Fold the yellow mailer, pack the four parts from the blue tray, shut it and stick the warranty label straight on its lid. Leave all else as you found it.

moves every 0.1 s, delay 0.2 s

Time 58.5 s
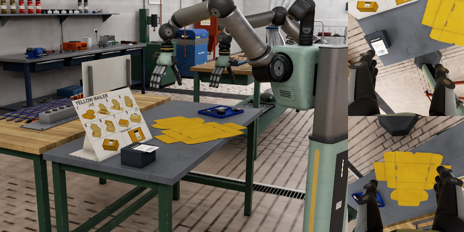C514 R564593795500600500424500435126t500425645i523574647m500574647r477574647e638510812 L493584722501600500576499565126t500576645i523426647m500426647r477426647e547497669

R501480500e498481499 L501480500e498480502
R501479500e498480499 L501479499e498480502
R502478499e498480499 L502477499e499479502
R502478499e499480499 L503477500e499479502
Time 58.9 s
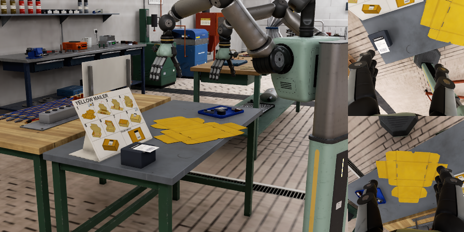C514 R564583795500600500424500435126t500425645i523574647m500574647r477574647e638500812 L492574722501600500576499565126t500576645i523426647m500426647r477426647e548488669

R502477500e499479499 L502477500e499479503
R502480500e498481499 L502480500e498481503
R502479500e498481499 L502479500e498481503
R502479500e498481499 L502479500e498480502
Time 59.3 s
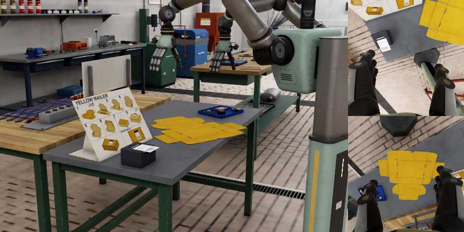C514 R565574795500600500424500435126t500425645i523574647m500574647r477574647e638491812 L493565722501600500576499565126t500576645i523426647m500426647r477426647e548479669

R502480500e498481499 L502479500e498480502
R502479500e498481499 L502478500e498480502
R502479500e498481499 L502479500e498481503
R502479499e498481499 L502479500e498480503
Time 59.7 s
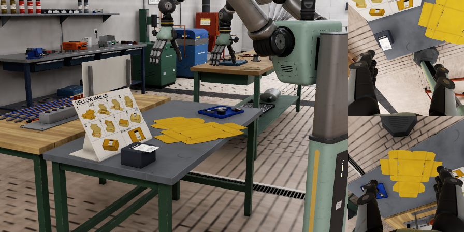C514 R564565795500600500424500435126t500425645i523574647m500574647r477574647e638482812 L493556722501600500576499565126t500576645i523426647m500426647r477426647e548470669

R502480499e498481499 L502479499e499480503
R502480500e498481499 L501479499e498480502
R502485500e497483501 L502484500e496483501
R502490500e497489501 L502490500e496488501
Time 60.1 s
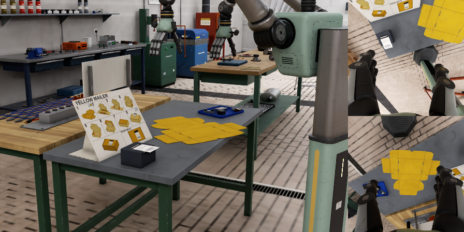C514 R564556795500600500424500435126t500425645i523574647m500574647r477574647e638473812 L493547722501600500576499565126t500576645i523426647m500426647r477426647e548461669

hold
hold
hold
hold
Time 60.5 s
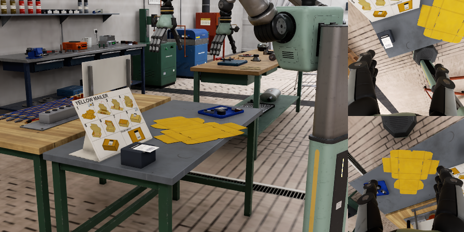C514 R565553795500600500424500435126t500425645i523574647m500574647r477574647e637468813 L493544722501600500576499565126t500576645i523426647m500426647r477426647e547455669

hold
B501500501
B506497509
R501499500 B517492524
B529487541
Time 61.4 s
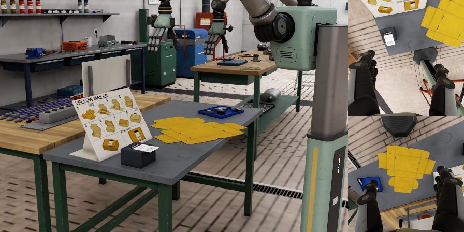C514 R553553795500600500431500427126t500425645i523574647m500574647r477574647e623468821 L490544714500600500569499573126t500576645i523426647m500426647r477426647e549456669

B540484556
B532487546
B520492530
B508497513
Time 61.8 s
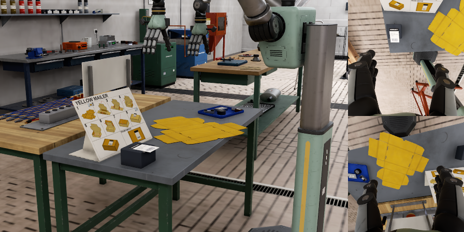C514 R531553795500600500446500416126t500425645i523574647m500574647r477574647e596468833 L484544704501600500554499584126t500576645i523426647m500426647r477426647e552456669

hold
hold
hold
hold
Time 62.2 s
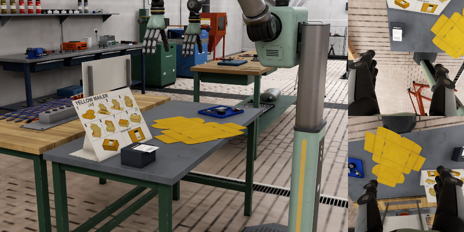C514 R526553793500600500451500413126t500425645i523574647m500574647r477574647e588468835 L484544699501600501549499587126t500576645i523426647m500426647r477426647e554456668

hold
hold
hold
hold
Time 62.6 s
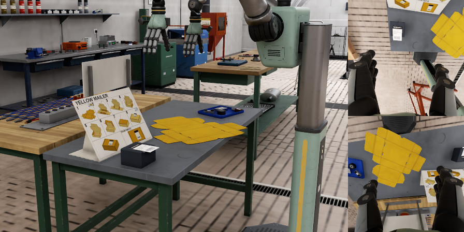C514 R526553793500600500451500413126t500425645i523574647m500574647r477574647e588468835 L484544699501600500549499587126t500576645i523426647m500426647r477426647e553456669

hold
R508513507500502500500t500501500i500499500m500499500r500499500 Lt500498500i500502500m500502500r500502500
R513529515500504500500t500505500i500495500m500495500r500495500 Lt500495500i500505500m500505500r500505500
R515535519500505500500t500508500i500492500m500492500r500492500 Lt500492500i500508500m500508500r500508500
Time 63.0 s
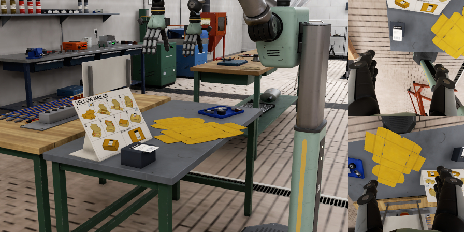C514 R526553793500600500451500413126t500425645i523574647m500574647r477574647e588469837 L484544699500600500549499587126t500576645i523426647m500426647r477426647e553456669

R515533519499505500500t500510500i500490500m500490500r500490500 Lt500490500i500510500m500510500r500510500
R516532517499505500500t500510500i500490500m500490500r500490500 Lt500490500i500510500m500510500r500510500
R516533516500505501500t500508500i500490500m500490500r500490500e500517520 Lt500491500i500510500m500510500r500510500
R515532516500505501500t500507499i500490499m500490499r500490499e501515517 Lt500493500i500510500m500510500r500510500
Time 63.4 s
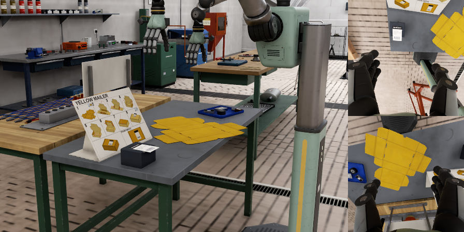C514 R532569801500600500444500417112t500434646i523564647m500564647r477564647e588477849 L484544700501600500549499587112t500566645i523436647m500436647r477436647e553456669

R516533517500505500500t500506499i500489499m500489499r500489499 Lt500494500i500511500m500511500r500511500
R516533517500505500500t500506500i500489500m500489500r500489500 Lt500494500i500511500m500511500r500511500
R515533518500505500500t500507499i500489500m500489500r500489500 Lt500493500i500511500m500511500r500511500
R515533518500505500500t500508499i500489500m500489500r500489500 Lt500492499i500511500m500511500r500511500
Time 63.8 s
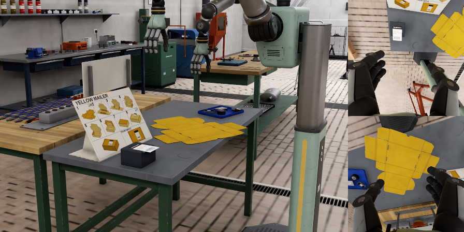C514 R538583808500600500438500421091t500442645i523551646m500551646r477551646e588484857 L484544699501600501549499587092t500558646i523449647m500449647r477449647e553456669

R515533517500504500500t500509500i500488500m500488500r500488500 Lt500491499i500512500m500512500r500512500
R516533517500504500500t500510500i500495500m500495500r500495500e502518513 Lt500491500i500505500m500505500r500505500
R515533517500505501500t500510500i500495500m500495500r500495500 Lt500490500i500505500m500505500r500505500
R515532517500505501500t500510500 Lt500490500
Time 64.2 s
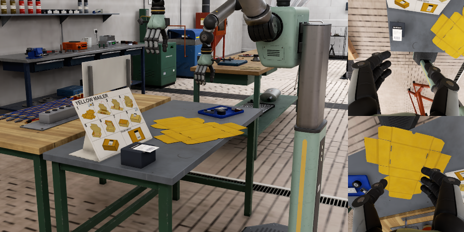C514 R544599816500600500433500426070t500450645i523538646m500538646r477538646e590493864 L484544700501600500549499587070t500550645i523462647m500462647r477462647e553456669

R515532517500505500500t500509500 Lt500490500
R515532517500505500500t500508500i500495500m500495500r500495500 Lt500497499i500504499m500504499r500504499
R515533517500505500500t500501500i500499500m500499500r500499500 Lt500487498i500509499m500509499r500509499
R515533517500505500500t500502500e504520509 Lt500498500i500501500m500501500r500501500
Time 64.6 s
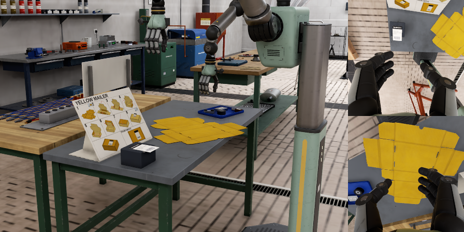C514 R549611822500600500428500430058t500460645i523535646m500535646r477535646e591500869 L484544699501600500549499587058t500540645i523465647m500465647r477465647e553456669

R514533517500505501500e509525514 Lt500499500i500498500m500498500r500498500
R515533517500505501500e512533516
R515533518500505500500e515536517
R515533518500505500500e516536514 Le497500503
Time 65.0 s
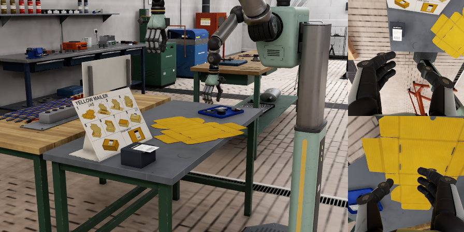C514 R554626830500600500423500436053t500463645i523534646m500534646r477534646e594510874 L484544699501600500549499587049t500535645i523468646m500468646r477468646e553456669

R515533517500504500500
R515533517500504501500
R514531516501505501500e518529510
R509519510e513523506
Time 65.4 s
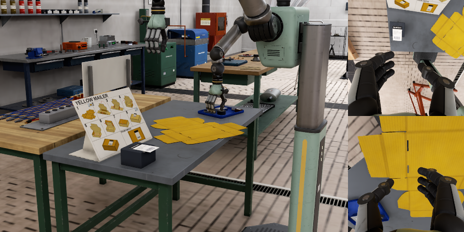C514 R561643838500600500418500442053t500463645i523534646m500534646r477534646e602527881 L484544700501600500549499587052t500536645i523466646m500466646r477466646e553456669

hold
hold
hold
hold
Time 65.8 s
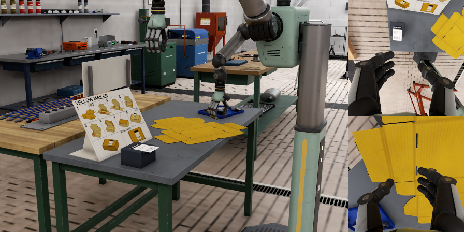C514 R564650842500600500416500445053t500463645i523534646m500534646r477534646e605533883 L484544700501600500549499587052t500536645i523466646m500466646r477466646e553456669

hold
R502499500 L503498501
hold
L503498501
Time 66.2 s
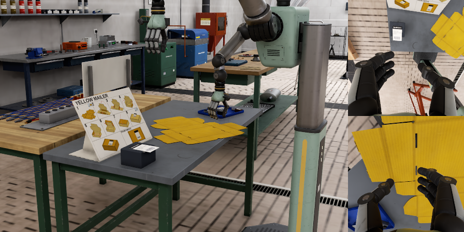C514 R564650842500600500416500445053t500463645i523534646m500534646r477534646e605533883 L484544699501600500549499587052t500536645i523466646m500466646r477466646e553456669

hold
R501499500
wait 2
L501500498501499500500
L501503495501497500500
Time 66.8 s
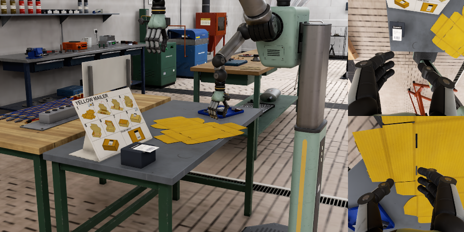C514 R564650842500600500416500445053t500463645i523534646m500534646r477534646e605532883 L484544700501600500549499587052t500536645i523466646m500466646r477466646e554455669

L501506492502495500500
L500509490504493500500e499508490
L500512487505491500500e500510487
L501516485506489499500e500513483
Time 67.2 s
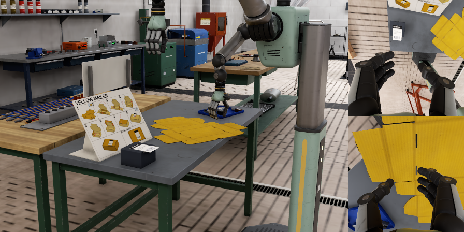C514 R564650842500600500416500445053t500463645i523534646m500534646r477534646e605532883 L484545698501600502545498589052t500536645i523466646m500466646r477466646e553457666

L501520485507487499500e499516480
L501525485508485498500e499520478
L503530485509484497500e499524476
L504534487510483497500e500527474
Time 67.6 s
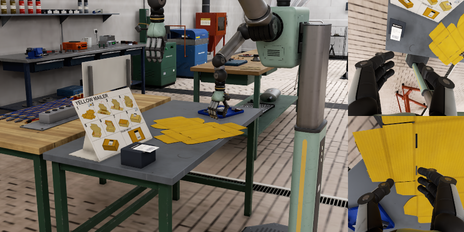C514 R564650842500600500416500445053t500463645i523534646m500534646r477534646e605532883 L483554691501599513527487595052t500536645i523466646m500466646r477466646e554465656

L506538492510482496500e499531474
L508543497511481494500e498535476
L509548502512481493500e497540477
L511550507512479491500e497544478
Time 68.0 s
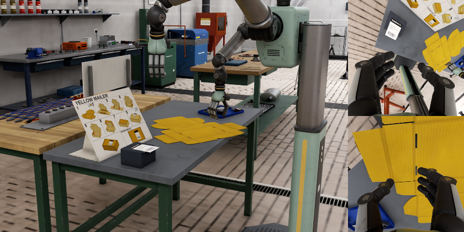C514 R564650841500600500416500445053t500463645i523534646m500534646r477534646e605533883 L485570687502596529500471596052t500536645i523466646m500466646r477466646e555478644

L513550510510475488500e497547480
L514550513508470484500e496550483
L515550518506468481500e494552488
L516549526505468478500e491556494
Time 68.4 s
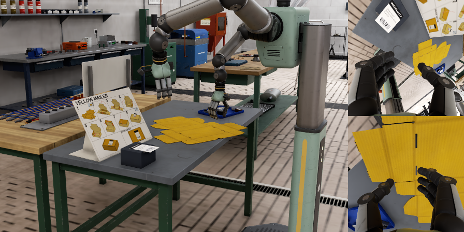C514 R564650841500600500416500445053t500463645i523534646m500534646r477534646e606532883 L489592691504589545463459583052t500536645i523466646m500466646r477466646e554498635

L517549536504470476500e486557501
L518546546502473476500
L521543554499476475500
L522538558497479475500e475549523
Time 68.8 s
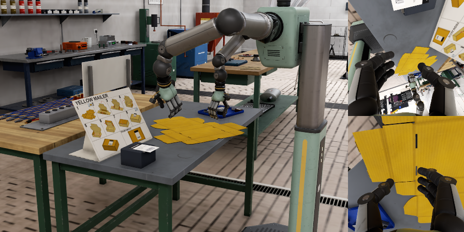C514 R564650841500600500416500445053t500463645i523534646m500534646r477534646e606532883 L495611702510584554423472557052t500536645i523466646m500466646r477466646e551516634

L523533563495480476500e473543529
L523528567493482478500e469536536
L527525568491485479500e467531542
L523517561488487483500e469523544
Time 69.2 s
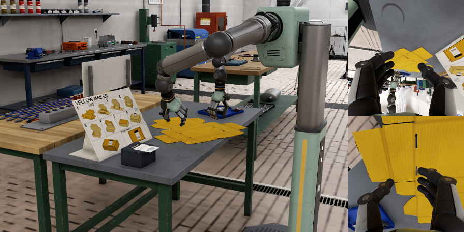C514 R564650841500600500416500445053t500463645i523534646m500534646r477534646e606532883 L505630731524579556404511525053t500536645i523466646m500466646r477466646e537540647

L523513557486489486500e470516547
L522509552485490489500e471510550
L519506546484490492500e473504551
L516504541483490495500e475498552
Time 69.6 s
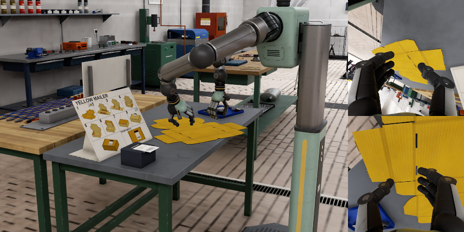C514 R564650842500600500416500445053t500463645i523534646m500534646r477534646e606532883 L515637757534582546407537504053t500536645i523466646m500466646r477466646e524547667

L512502535483491498500e478492551
L509501530484491501500e481488551
L504500524485491504500e485485547
L500498520485491506500e488483545
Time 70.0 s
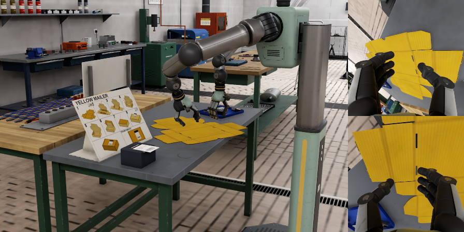C514 R564650842500600500416500445053t500463645i523534646m500534646r477534646e606532883 L521639774534589530411540481053t500536645i523466646m500466646r477466646e515545688

L497496515487491507500e491482540
L494495513489491509500e493481539
L492495509490492509500e496482534
L491494507491493509500e498484530
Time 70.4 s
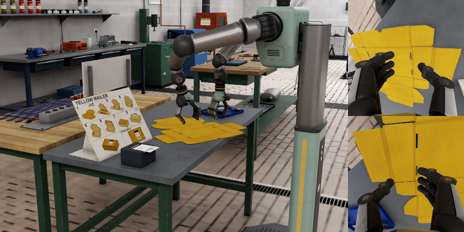C514 R564650842500600500416500445053t500463645i523534646m500534646r477534646e606533883 L520639781524596516411528464053t500536645i523466646m500466646r477466646e511539702

L490493506493493509500e499484526
L491494505495494508500e500486522
L492494503496496507500e501488518
L494495501497497506500e501492514
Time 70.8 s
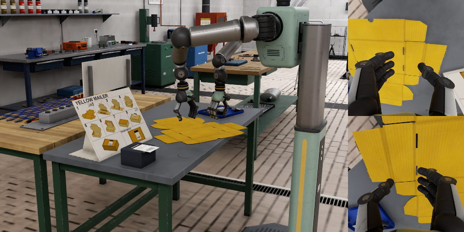C514 R564650842500600500416500445053t500463645i523534646m500534646r477534646e606532883 L515637784508600504414509450053t500536645i523466646m500466646r477466646e510530716

L496496501498497504500e501494510
L498498500e500498509
hold
hold
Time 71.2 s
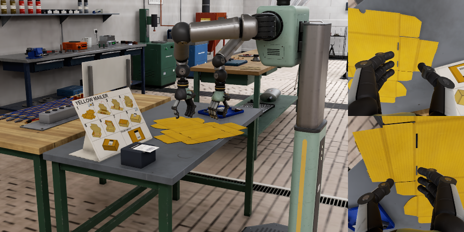C514 R564650842500600500416500445053t500463645i523534646m500534646r477534646e605532883 L512635785500600500416501445053t500536645i523466646m500466646r477466646e510527720

hold
hold
hold
hold
hold
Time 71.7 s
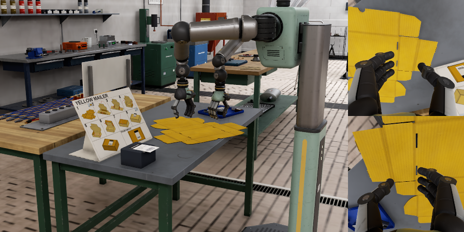C514 R564650842500600500416500445053t500463645i523534646m500534646r477534646e606533883 L512635785500600500416500445053t500536645i523466646m500466646r477466646e510527720

L500500499
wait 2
L500501500
L495513509
R501500500 L489526519
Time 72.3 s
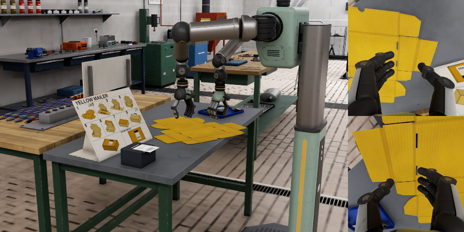C514 R564650842500600500416500445053t500463645i523534646m500534646r477534646e606533883 L511635785500600500416500445053t500536645i523466646m500466646r477466646e510527720

R500507501 L487532524500501501500
R500515502 L486533525
R500517501499501500500 L487531523
R500517500 L489531520
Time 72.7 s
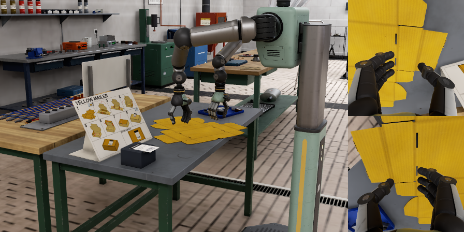C514 R564652842500600500416500445053t500463645i523534646m500534646r477534646e605533883 L507647793500600500416500446053t500536645i523466646m500466646r477466646e512533729

R499517500500500500500 L493527512
R500517500e494510493 L497522505
R500514499e495508494 L499516500
R500512500e496507495 L501512498
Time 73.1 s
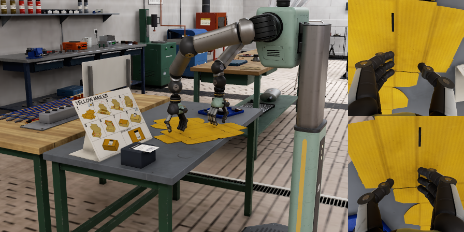C514 R563661843500600500416500446053t500463645i523534646m500534646r477534646e604540881 L502661801500600500416500446053t500536645i523466646m500466646r477466646e520545743

R497507505500496500500e498505497 L504506495500496501500
R493505510500492500500t500501500e499505498 L506505491500492500500
R490505513500490500500e501507499 L506505489499490500500i500499501r500499501
R488505513500490500500i500501501r500502501e500507498 L505505488499490500500t500500501i500498501
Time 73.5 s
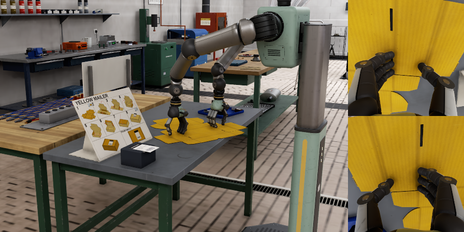C514 R563663844500600500418500442053t500463645i523534646m500534646r477533646e603541880 L503663801499600501418500443053t500536645i523467646m500466646r477466646e521547743

R485505511500490500500t500502500e495504495 L504505486499490500500
R482505509500490500500i500502501e490501492 L502505484499490500500r500499501
R479506506500490500500r500503501e485501488 L500505482499489500500i500498501
R477506503500489500500r500504502 L498505480499489500500
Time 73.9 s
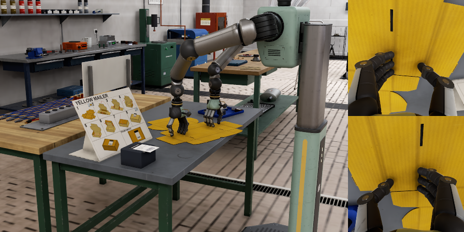C514 R557663848500600499428500431053t500463645i523533646m500534646r477532646e603541879 L504663797499600501427500431052t500535645i523466646m500466646r477466646e519547738

R477506502500489500500i500503501 L498505481499490499500i500499501
R477506503500489500500t500503501m500501500r500505502e487508486 L499505482499490500500t500502500
R478506503500490500500e490511487 L501505484499490500500
R479506503500490500500t500503501i500504501r500506502e487510485 L502505484499490500500t500503500i500500501r500502500
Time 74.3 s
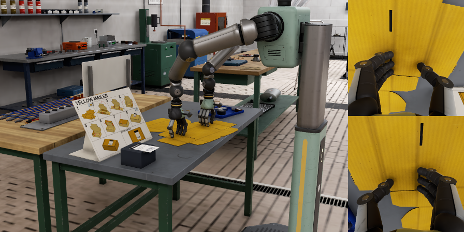C514 R547663850500600499439500421053t500463645i523533646m500534646r477532646e597541875 L503663791500600501439500421051t500534645i523465647m500466646r477464647e517548732

R479507502500490500500 L502505486499490500500
R480507501500491500500t500503500r500506501 L502505487499490500500
R487507500500494500500 L502505490t500503500i500500501
Lt500503501r500502500
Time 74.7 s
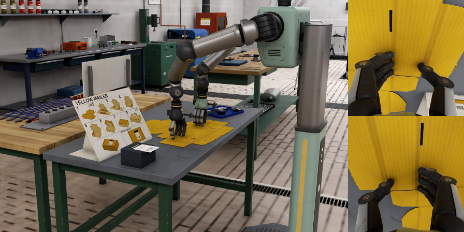C514 R538663852500600500451500413053t500464645i523534647m500534646r477533647e593542870 L503663786500600501452501413052t500536645i523465647m500466646r477465647e515548725

R499507500500499500500
Rr500506502 Li500500501
R500505499t500503500i500499500m500499500r500501501 L501504497t500500501i500502500m500501500r500503500
R501496500500502500500t500506500i500495500m500495500r500495500 L499495500499502500500t500495500i500505500m500505500r500505500e499494505
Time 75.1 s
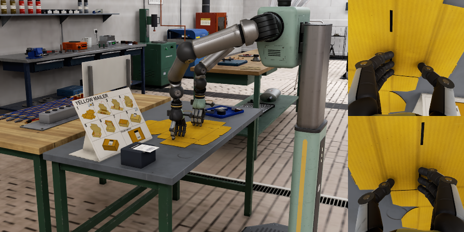C514 R536663852500600500455500411052t500465645i523535647m500534646r477534646e590543867 L504663785500600501455501411053t500536645i523466647m500466646r477466647e515549724

R502487502499504501500t500509500i500491500m500492500r500491500 L496486502501503500500t500491500i500509500m500508500r500501500e496488501
R499482510494502506500t500511500i500488500m500489500r500488500 L488482502508503498500t500489500i500511500m500511500r500499500
R496484516489499510500t500512500i500488500m500488500r500488500 L483484497515501496500t500488500i500512500m500512500
R495488521486498512500t500511500i500488500m500489500r500489500 L479487495518500496500t500488500i500511500m500511500
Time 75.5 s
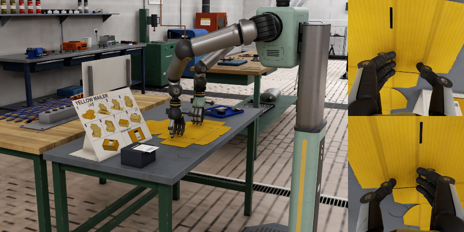C514 R535660853498600498452497412041t500470645i523530647m500529646r477529647e592541870 L501660786500600503452503412042t500531645i523471647m500471646r477468647e514546724

R493492521486498513500t500513496i500494498m500494499r500493498 L478492495518500496500t500487496i500506498m500505499r500510499
R491497523486499513500t500501500i500499500m500499500r500499500 L476497494519501495500t500499500i500501500m500501500r500502500
R491501522486499513500t500501500i500498500m500498500r500498500 L476500495519502495500t500499500i500502500m500502500r500504500
R491503523486500513500t500506498i500497499m500497499r500497499 L475502495518503496500t500500501r500504500
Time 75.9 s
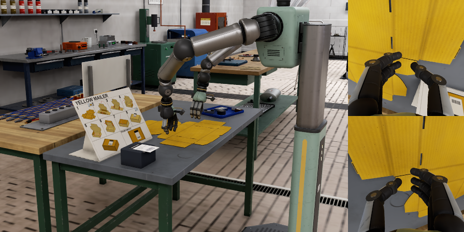C514 R532655861481596478457472414017t500483644i523518646m500518646r477517646e605539881 L493655785507596528453528417018t500518644i523483646m500482646r477470647e512544708

R493504521486500512500t500519492i500490497m500490497r500490497 L478504495517503497500r500508500
R496502512492500508500t500499501i500499501m500499501r500500501 L487502496511501498500r500510500
R500500504t500502500i500498500m500498500r500498500 Lt500495498i500503499m500502499r500502499
Rt500490504i500503502m500503502r500504502 L501499499501500500500t500483493i500509497m500509497r500506498
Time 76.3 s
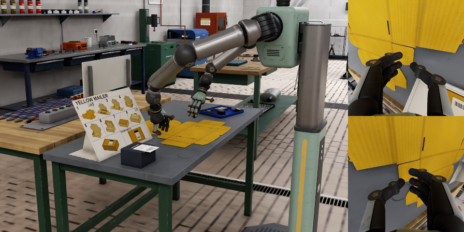C514 R528656870465585460465448422003t500492641i523513645m500513645r477512645e613546884 L482657783515585550452551428017t500518645i523484646m500484646r477476647e514549700

R502500499m500502501 Lt500501500i500500501m500500501r500502500
Li500497501m500498501r500503501
Lr500502501
Lr500503500
